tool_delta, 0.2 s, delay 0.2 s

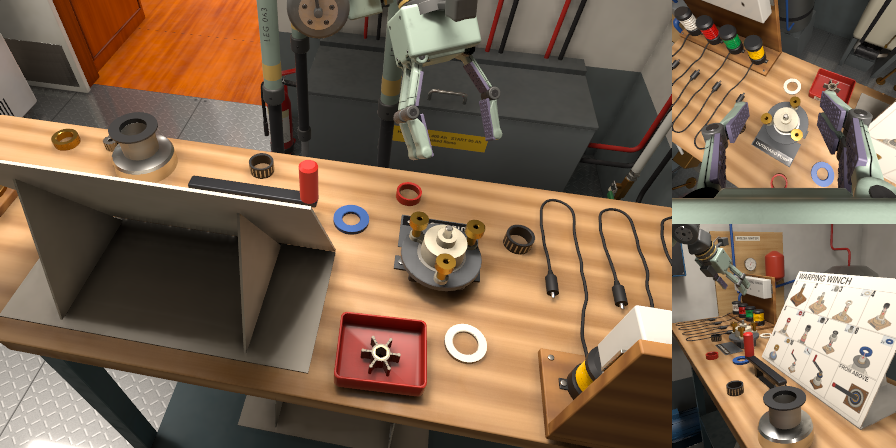R 145 366 438, 26 71 -66, -95 5 -32, 80. Base. Camera 587, 1 77 64, 100 -2 0

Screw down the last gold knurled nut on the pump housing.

R502499499500502492500 B500500500
